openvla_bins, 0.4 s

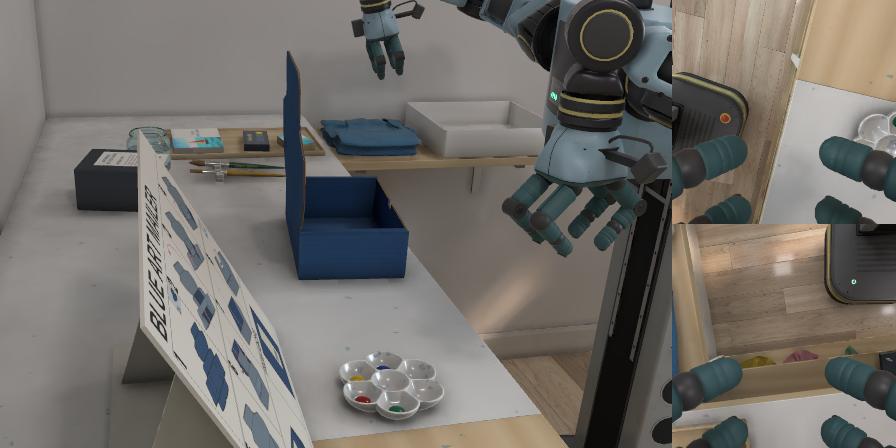R 107 -298 1516, 21 88 43, 11 42 -90, 40, tips 19 -28 112, 19 28 112, -19 28 112, -19 -28 112. L 237 29 770, -4 93 35, -89 13 -43, 33, tips 18 24 109, 19 -25 110, -19 -25 110, -19 24 109. Base. Camera 486, 5 -92 -38

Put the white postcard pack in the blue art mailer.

130 128 126 129 128 128 91 128 128 128 128 128 128 128 128 128 128 128 128 129 129 126 128 128 128 76 128 128 128 128 128 128 128 128 128 128 128 128 137 113 130
